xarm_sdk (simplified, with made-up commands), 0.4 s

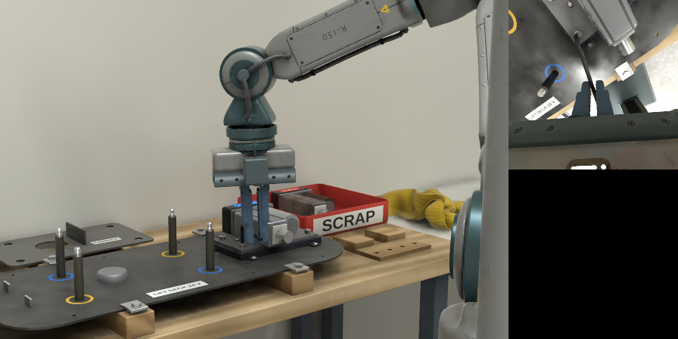R 477 54 887, -3 -3 -100, -40 -92 4, 8. Camera -497 606 1192, 86 -48 -19, -49 -87 0
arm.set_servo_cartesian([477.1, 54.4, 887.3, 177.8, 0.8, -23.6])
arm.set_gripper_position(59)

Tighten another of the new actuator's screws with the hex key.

arm.set_servo_cartesian([480.1, 62.9, 887.2, 179.9, 0.7, -19.1])
arm.set_gripper_position(3)
